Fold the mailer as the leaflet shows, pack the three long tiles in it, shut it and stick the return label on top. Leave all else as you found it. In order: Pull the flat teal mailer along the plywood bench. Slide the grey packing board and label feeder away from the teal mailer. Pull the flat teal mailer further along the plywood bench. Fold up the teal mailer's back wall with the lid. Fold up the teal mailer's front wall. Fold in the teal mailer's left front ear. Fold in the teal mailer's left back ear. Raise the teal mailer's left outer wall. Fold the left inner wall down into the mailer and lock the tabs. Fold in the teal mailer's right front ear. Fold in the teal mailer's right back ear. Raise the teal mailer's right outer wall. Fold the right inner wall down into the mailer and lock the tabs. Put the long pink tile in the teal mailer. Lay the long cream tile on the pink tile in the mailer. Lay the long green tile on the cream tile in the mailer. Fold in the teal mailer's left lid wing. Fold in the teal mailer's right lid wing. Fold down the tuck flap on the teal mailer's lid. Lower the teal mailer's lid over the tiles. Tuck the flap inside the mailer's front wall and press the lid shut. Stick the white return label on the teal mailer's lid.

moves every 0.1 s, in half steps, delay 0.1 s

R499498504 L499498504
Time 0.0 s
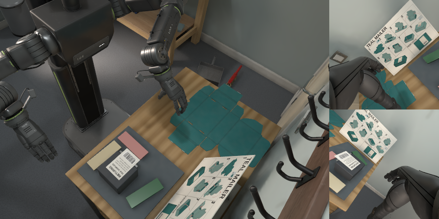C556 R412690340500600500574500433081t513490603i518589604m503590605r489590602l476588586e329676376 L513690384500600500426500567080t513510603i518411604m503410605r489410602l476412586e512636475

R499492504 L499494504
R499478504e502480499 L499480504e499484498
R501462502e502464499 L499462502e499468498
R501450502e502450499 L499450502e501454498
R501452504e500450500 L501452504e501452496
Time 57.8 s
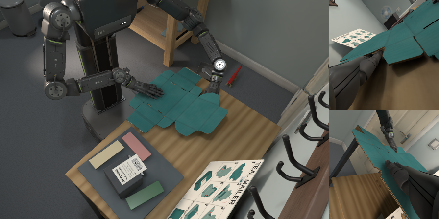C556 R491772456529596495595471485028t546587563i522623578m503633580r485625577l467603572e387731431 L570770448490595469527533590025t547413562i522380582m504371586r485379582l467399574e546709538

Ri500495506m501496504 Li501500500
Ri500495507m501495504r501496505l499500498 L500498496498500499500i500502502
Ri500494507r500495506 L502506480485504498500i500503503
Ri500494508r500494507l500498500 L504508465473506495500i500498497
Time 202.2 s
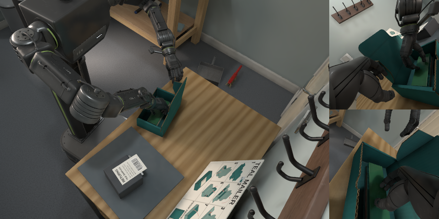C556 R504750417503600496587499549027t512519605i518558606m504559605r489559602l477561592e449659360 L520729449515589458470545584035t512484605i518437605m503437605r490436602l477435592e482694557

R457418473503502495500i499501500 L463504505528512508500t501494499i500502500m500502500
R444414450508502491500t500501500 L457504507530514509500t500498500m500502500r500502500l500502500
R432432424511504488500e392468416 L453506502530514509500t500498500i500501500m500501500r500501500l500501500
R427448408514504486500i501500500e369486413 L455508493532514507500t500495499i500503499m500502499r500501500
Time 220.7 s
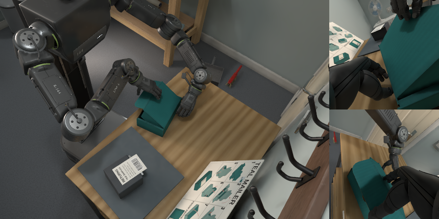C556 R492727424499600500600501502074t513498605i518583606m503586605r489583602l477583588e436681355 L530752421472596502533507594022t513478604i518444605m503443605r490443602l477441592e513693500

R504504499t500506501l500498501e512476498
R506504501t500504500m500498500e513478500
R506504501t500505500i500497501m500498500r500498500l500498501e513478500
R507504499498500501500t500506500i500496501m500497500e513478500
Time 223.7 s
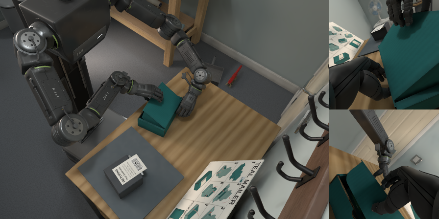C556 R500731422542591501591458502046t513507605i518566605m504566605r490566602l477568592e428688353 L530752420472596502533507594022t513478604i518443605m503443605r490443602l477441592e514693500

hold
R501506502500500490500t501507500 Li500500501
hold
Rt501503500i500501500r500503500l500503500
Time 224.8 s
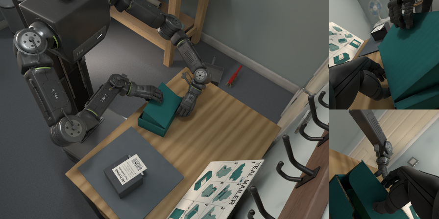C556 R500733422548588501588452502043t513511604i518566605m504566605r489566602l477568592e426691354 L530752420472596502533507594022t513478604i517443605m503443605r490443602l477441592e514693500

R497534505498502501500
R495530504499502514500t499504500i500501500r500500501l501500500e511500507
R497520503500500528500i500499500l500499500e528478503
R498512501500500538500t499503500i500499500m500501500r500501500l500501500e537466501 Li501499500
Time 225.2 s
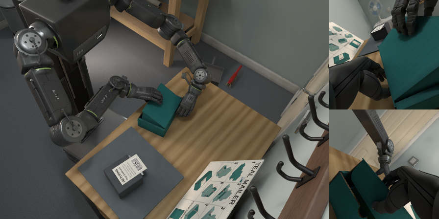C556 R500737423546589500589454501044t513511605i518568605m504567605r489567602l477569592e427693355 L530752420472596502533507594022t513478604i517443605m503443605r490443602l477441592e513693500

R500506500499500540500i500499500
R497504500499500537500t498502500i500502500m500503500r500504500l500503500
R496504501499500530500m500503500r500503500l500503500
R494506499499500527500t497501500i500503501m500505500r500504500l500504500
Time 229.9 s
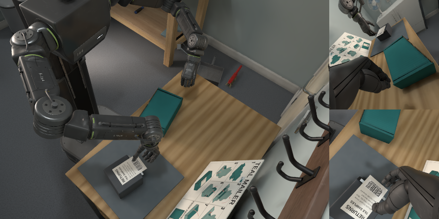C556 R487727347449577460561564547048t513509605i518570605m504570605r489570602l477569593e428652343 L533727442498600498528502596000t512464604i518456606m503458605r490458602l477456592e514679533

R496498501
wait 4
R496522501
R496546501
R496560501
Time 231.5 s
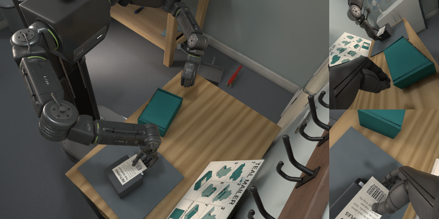C556 R487739347449577460561564547048t513509605i518569605m504570605r489570602l477569593e430658344 L533727442498600498528502596000t512464604i518456606m503458605r490458602l477456592e514679533

Rt500505500i500495500m500495500r500495500l500501499
Rt500505500i500495500m500495500r500495500l500501499
Rt500504500i500495500m500495500r500495500l500502498
Rt500504500i500495500m500495500r500495500l499503498
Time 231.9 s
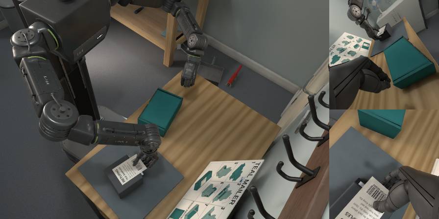C556 R487739347449577460561564547036t513515605i518563605m504564605r489564602l478568593e430658344 L533727442498600498528502596000t512464604i518456606m503458605r490458602l477456592e514679533

Rt500504500i500495500m500495500r500494500l499507498
Rt500504500i500495500m500495500r500494500l499507498
Rt500504500i500495500m500495500r500494500l499507498
Rt500505500i500495500m500495500r500494500
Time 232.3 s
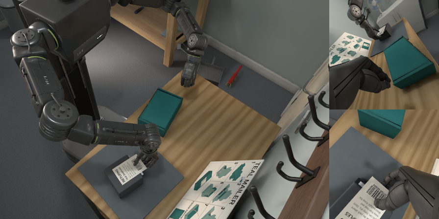C556 R487739347449577460561564547026t513519605i518557605m504557605r490557602l478571593e430658344 L533727442498600498528502596000t512464604i518456606m503458605r490458602l477456592e514679533

Rt500505500i500495500m500495500r500494500
Rt500505500i500495500m500495500r500494500
Rt500504500i500495500m500495500r500494500
Rt500505500i500495500m500495500r500494500
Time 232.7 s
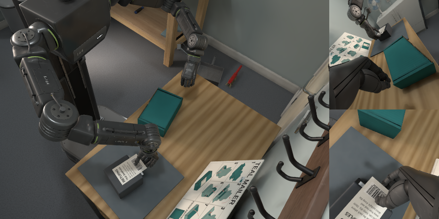C556 R487739347449577460561564547014t513525605i518551605m504551605r490550603l477573592e430658344 L533727442498600498528502596000t512464604i518456606m503458605r490458602l477456592e514679533

Rt500505500i500495500m500495500r500494500
Rt500505500i500495500m500495500r500495499
Rt500505500i500495500m500495500
Rt500503499i500498499m500499499r500497500
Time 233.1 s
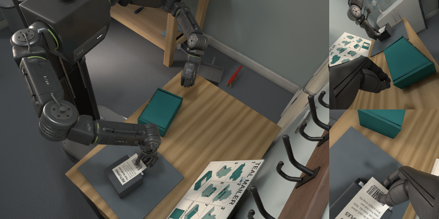C556 R487739347450577460561564547004t513529605i518546606m504545606r490543602l477573592e430658344 L533727442498600498528502596000t512464604i518456606m503458605r490458602l477456592e514679533

Rt501510496i499495497m500499498r500498500
Rt500509497i500497498m500500499
Rt500509497i500496499m500499500r500498500
R498500501
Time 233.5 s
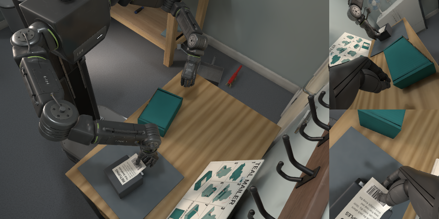C556 R487739347449577460561564547001t513531604i518545605m504544604r490541602l477574592e430658344 L533727442498600498528502596000t512464604i518456606m503458605r490458602l477456592e514679533

hold
hold
R494478499
R491458495502500499500t501509497l500501500
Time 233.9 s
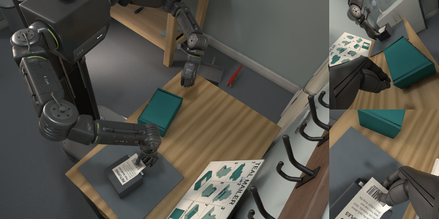C556 R487739347449577460561564547001t513530604i518544605m504543605r490539602l477574592e430657344 L533727442498600498528502596000t512464604i518456606m503458605r490458602l477456592e514679533

R484440490503500497500t501510496i499496498m500498499
R479432487505500493500t501509497i499496498m500497498
R476430483505500493500i499495498m500496498
R475430482506500492500t501509497i500494498e454462481
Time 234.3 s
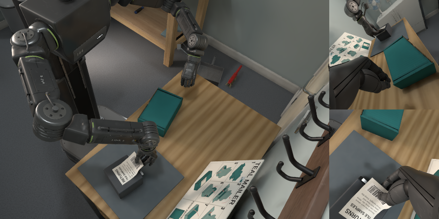C556 R485731346451578461562562548000t513534603i517543605m503543604r490539602l476575592e424653341 L533727442498600498528502596000t512464604i518456606m503458605r490458602l477456592e514679533

R471432480506500492500t502510496e452464483
R469432479508502491500t502511496i500493497m500496498e446470482
R468434477508502491500t502513495i499492497
R469432479508500491500m501495498
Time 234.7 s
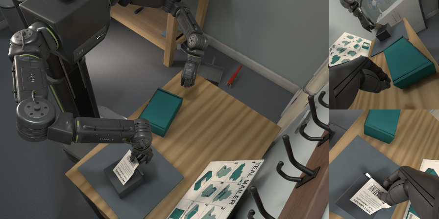C556 R481720343455582464565558550000t513534603i518543605m503543604r490539602l477575592e415648338 L533727442498600498528502596000t512464604i518456606m503458605r490458602l477456592e514679533

R472432482506500492500e457468492
R479434487i499491496m501495497r500499500e469462497
R486450493503500497500e482470500
Re493484501
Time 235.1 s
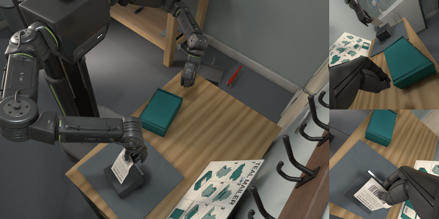C556 R477711340458585467567553552000t513534603i517543605m504542604r490539602l477575592e409643337 L533727442498600498528502596000t512464604i518456606m503458605r490458602l477456592e514679532

hold
hold
hold
hold
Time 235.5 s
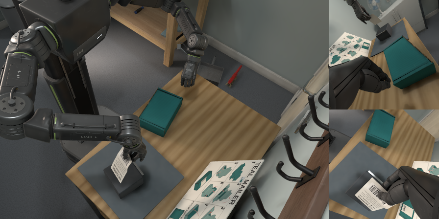C556 R477708340458585468567553552000t513534603i516543605m504542604r490539602l477575592e408642337 L533727442498600498528502596000t512464604i518456606m503458605r490458602l477456592e514679532

hold
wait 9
Rt501512495m500494497
hold
hold
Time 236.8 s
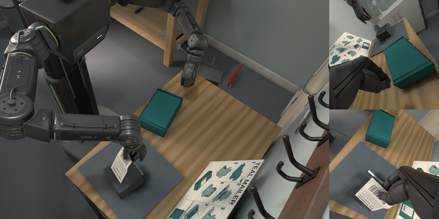C556 R477708340458585468567553552000t513534603i516543605m504542604r490539602l477575592e408642337 L533727442498600498528502596000t512464604i518456606m503458605r490458602l477456592e514679532

hold
hold
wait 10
R506500536500484503500t500512496
R516500570498468504500e540490511
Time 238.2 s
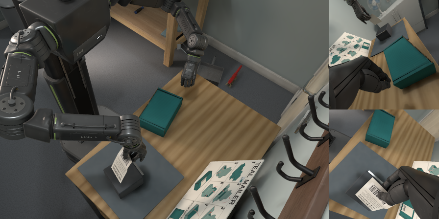C556 R477708340458585467567553553000t513534603i516543605m504542604r490538602l477575592e409642337 L533727442498600498528502596000t512464604i518456606m503458605r490458602l477456592e514679532

R524500602496450508500e565474522
R529500614495438509500e579468531
R528500619493430511500e585468537
R525500619492424512500e589462546
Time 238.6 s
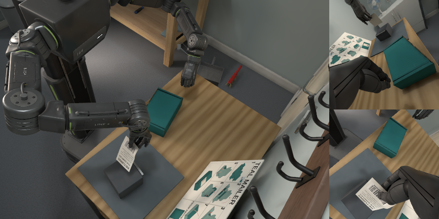C556 R482708356466582454546557568000t512534604i516543605m504542604r490538602l477575592e419638341 L533727442498600498528502596000t512464604i518456606m503458605r490458602l477456592e514679532

R524502617492420512500e592466552
R523502616489416512500e590470556
R523502616488414510500e593472566
R523502616486412509500e589468574
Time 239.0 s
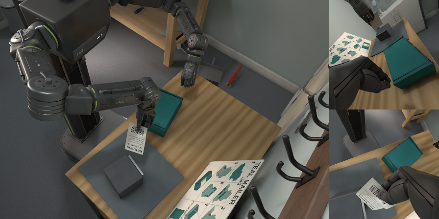C556 R487708373485577438509563577000t512534604i516543605m504542604r490538602l477575592e433633349 L533727442498600498528502596000t512464604i518456606m503458605r490458602l477456592e514679532

R521502617485410507500e585472578
R520502616485410504500e578478579
R520502613484410503500
R520502610484412500500
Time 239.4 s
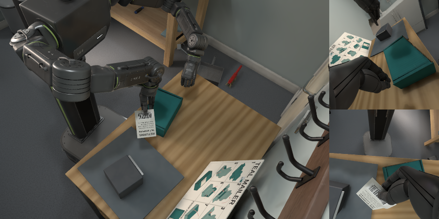C556 R492709391515572432472569567000t512534604i516543605m504542604r490538602l477575592e446628361 L533727442498600498528502596000t512464604i518456606m503458605r490458602l477456592e514679532

R520502610486414499500
R520506610486416499500
R519516606486420496500e553506578
R519532598488426495500e549512576
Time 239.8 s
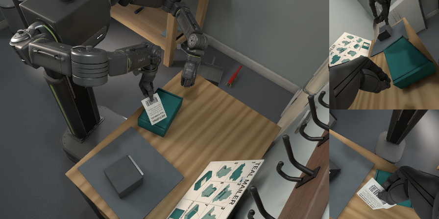C556 R496710408545566440447574542000t512534604i516543605m504542604r490538602l477575592e455629373 L533727442498600498528502596000t512464604i518456606m503458605r490458602l477456592e514679532

R512558571489432493500e542534554
R504578543492442494500e532560526
R500568518496458495500e518560503
R497542505
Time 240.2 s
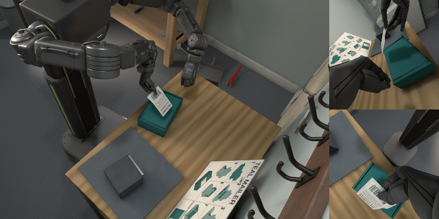C556 R499719418564562454439577519000t512534604i516543605m504542604r490538602l477575592e461635380 L533727442498600498528502596000t512464604i518456606m503458605r490458602l477456592e514679532

hold
hold
hold
hold
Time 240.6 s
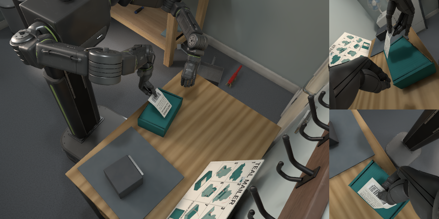C556 R499721418567561457439578516000t512534604i516543605m504542604r490538602l477575592e461637379 L533727442498600498528502596000t512464604i518456606m503458605r490458602l477456592e514679532

R497500500
hold
R497500497
hold
hold
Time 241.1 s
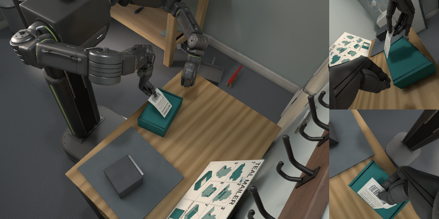C556 R499722418566561457439577516000t512534604i516543605m504542604r490538602l477575592e461637379 L533727442498600498528502596000t512464604i518456606m503458605r490458602l477456592e514679532

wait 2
R499522498 L489506486
R502542499499500498500e510544502 L479514471
R500562500e510570497 L471520459
R498566501e509570498 L469522453
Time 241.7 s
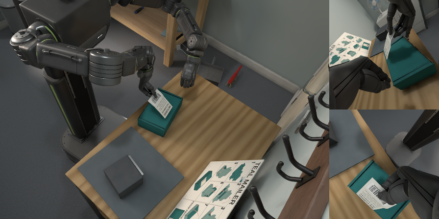C556 R499725418567561457439578516000t512534604i516543605m504542604r490538602l477575592e462642379 L532729440498600498527502596000t512464604i518456606m503458605r490458602l477456592e514680530

R493562504e506570498 L468522451
R488552505e504558502 L467522450
R487540506e502548499 L468522451
R487532506e499540498 L468522454
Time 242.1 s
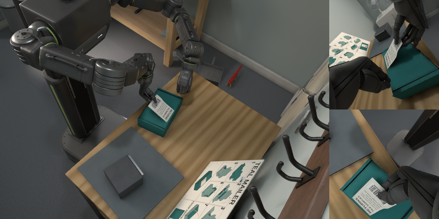C556 R499735418567561457439578516000t512534604i516543605m504542604r490538602l477575592e463651379 L527732433498600498528502596000t512464604i518456606m503458605r490458602l477456592e515683525

R490518503e499530498 L476514465
R493510501
hold
L496500498
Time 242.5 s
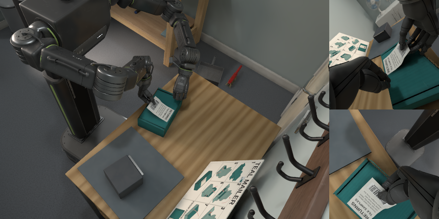C556 R498738419567561457439578516000t512534604i516543605m504542604r490538602l477573592e462655378 L524735428498600498528502596000t512464604i518456606m503458605r490458602l477456592e515685521

hold
hold
hold
R496500498 L481504477
R496500498498498501500l499504499 L466510455
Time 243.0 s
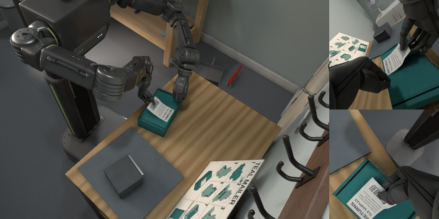C556 R498738419567561457439578516000t512534604i516543605m504542604r490538602l477572592e462655378 L524735427498600498528502596000t512464604i518456606m503458605r490458602l477456592e515685521

L452514436
L447516429
R496500498499498498500 L448524431
L453530440
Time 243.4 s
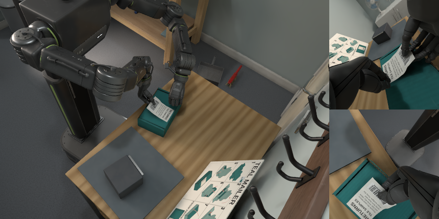C556 R498738419567561457439578515000t512534604i516543605m504542604r490538602l476572593e462655378 L518737418498600498528502596000t512464604i518456606m503458605r490458602l477456592e515689512

L466532458
L481526477
L491516489
hold
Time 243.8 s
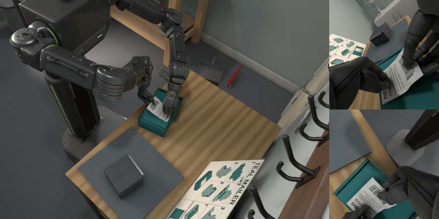C556 R498738419567561458439578515000t512534604i516543605m504542604r490538602l476572593e462655378 L513742412498600498528502596000t512464604i518456606m503458605r490458602l477456592e514692508

hold
Lt501493497i499505498m500502499
Ri501492497l499505498
hold
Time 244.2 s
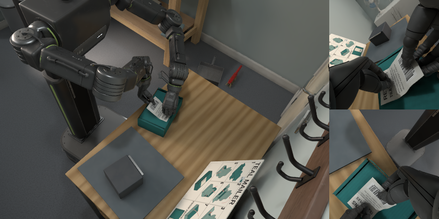C556 R498738419567560458439578515000t512534604i516543605m504542604r490538602l476572593e462655378 L513743412498600498528502596000t512464604i518457606m503459605r490458602l477456592e514692507

hold
Rt499511495i499493497l499506498 L497504500502498499500
L497506500
L497508500
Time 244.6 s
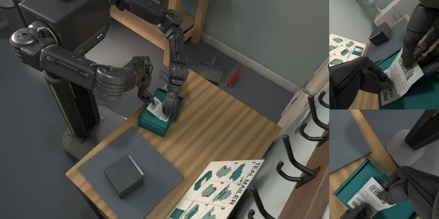C556 R498738419567560458439578515000t513534604i518543605m504542604r490538602l476572593e462655378 L513743412498600498527502596000t512464604i517457606m503459605r490458602l477456592e514692507

hold
hold
R499500498500500500500
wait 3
Rt500510497i500494498m500496498l500504499
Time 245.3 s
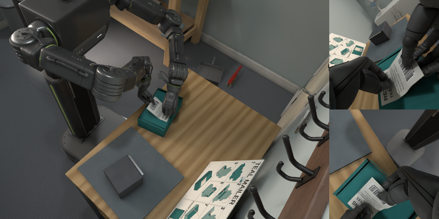C556 R498738419567561458439578515000t513534604i517543605m504541604r490538602l476572593e462655378 L513743412498600498527502596000t512464604i517457605m503459604r490458602l477456592e514692507

Rt500504499i500498499m500498499l500502499
Rt500499500i500501500m500501500l500501500
Rr500501500l500501500
Rt500498500i500502500m500502500r500503500l500501500
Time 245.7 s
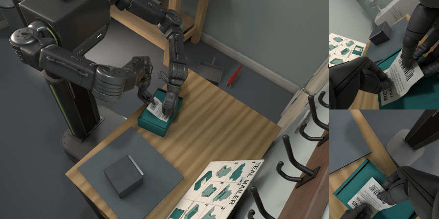C556 R498738419567561458439578515000t513533604i517544605m504543604r490538602l476572593e462655378 L513743412498600498527502596000t512464604i517457605m503459604r490458602l477456592e514692507

Rt500498500i500503500m500502500r500504500l500503499
Rt500495500i500506500m500505500r500505500l500506498
Rt500494500i500511500m500509500r500510500l500507498
Ri500511500m500508501r499512500l500512495
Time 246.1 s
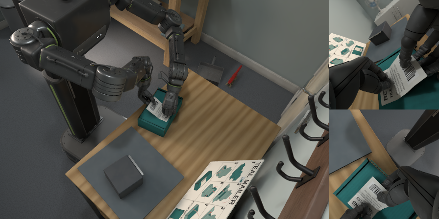C556 R498738419567560458439578515008t513528604i517550605m504548604r490544602l476573592e462655378 L513743412498600498527502596000t512464604i517457605m503459604r490458602l477456592e514692507

Ri500509500r499510501l500513495
R493500501t500498501m500502501r500506500l501513494
R481502505i500501500m500501500l501513494
R468502511498498501500i500497500m500501500l501513494
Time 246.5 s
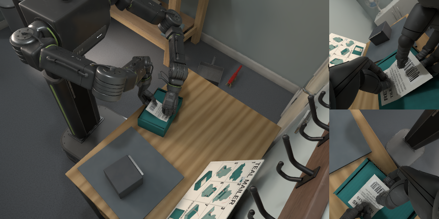C556 R498738419567560458440578516019t512525605i517558605m503554606r489554602l477576591e462655378 L513743412498600498527502596000t512464604i517457605m503459604r490458602l477456592e514692507

R454504520i500496500l501513494
R444504523l501514494
R441506525l500517492e502516506
R448504522t500502500m500498500r500499500l499504498e501520504
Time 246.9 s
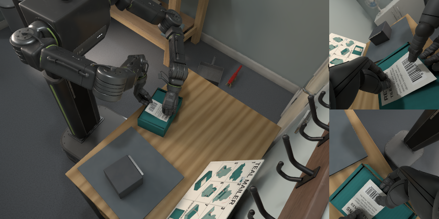C556 R491738422568561458439578515017t512525605i517554605m503554605r490555602l477589585e462656379 L513743412498600498527502596000t512464604i517457605m503459604r490458602l477456592e514692507

R448520512496500493500t500504499m500499500r500497500l499494503e498538504
R445542499493500485500t502516495i500493498m500496498r500494500l500490505e495554504
R455566486490500482500t500504500i500497500m500496500r500497500l500498501
R471578477i500497501m500495500r500495500l500500501
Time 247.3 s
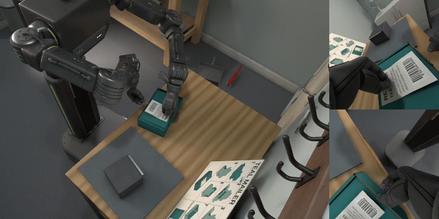C556 R483743423571555456444582512003t513535602i517550604m503551604r490550602l477582589e462663379 L513743412498600498527502596000t512464604i517457605m503459604r490458602l477456592e514692507

R492566475496500493500t499497502i500499501r500495500l500497501
R509544477499500496500t500501500i500496500m500495500r500495500l500499501
R516522482t500504500i500494500m500495500r500495500l500496502
R515510487m500495500r500496500l500494502
